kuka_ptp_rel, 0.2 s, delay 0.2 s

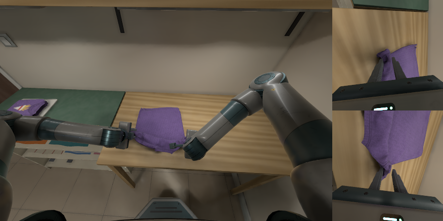R joints 84 20 -132 133 -152 89 48, 483 -126 44, 57 -8 -82, 81 -11 57, 32. L joints 69 48 -109 131 19 -73 2, 529 199 44, 56 -9 -82, 81 -12 57, 32. Torso joints 771. Base. Head 0 48. Camera 134 2 694, 67 0 -75, 0 -100 0

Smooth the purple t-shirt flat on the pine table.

R: PTP_REL {A1 3.47, A2 1.61, A3 2.10, A4 1.71, A5 6.33, A6 -3.57, A7 -1.92}
R: GRIP(35.5)
L: PTP_REL {A1 3.13, A2 0.12, A3 1.01, A4 1.79, A5 7.29, A6 -1.40, A7 -1.11}
L: GRIP(36.4)
SET_torso({t1 -1.9})
